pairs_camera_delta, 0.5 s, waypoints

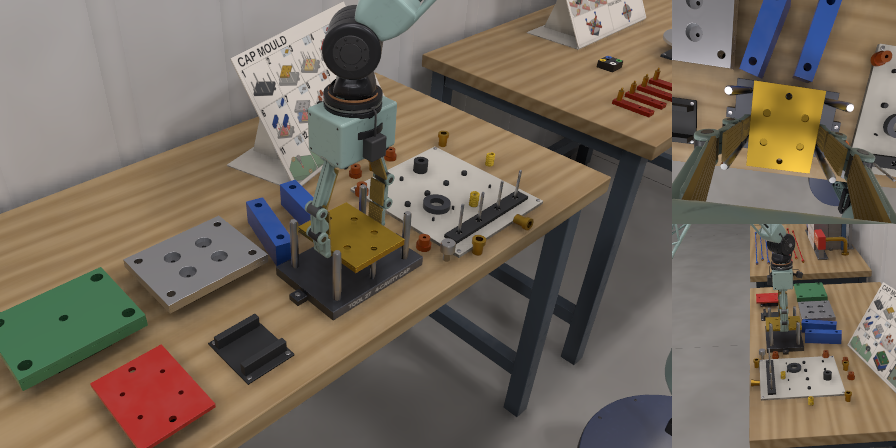R 25 10 1153, 0 80 60, 75 -40 53, 115. Camera 780, 0 -80 -60

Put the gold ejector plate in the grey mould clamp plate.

position x=+0 y=+7 z=+5 rotation rx=-0.5 ry=+0.0 rz=+0.0 grip=-10
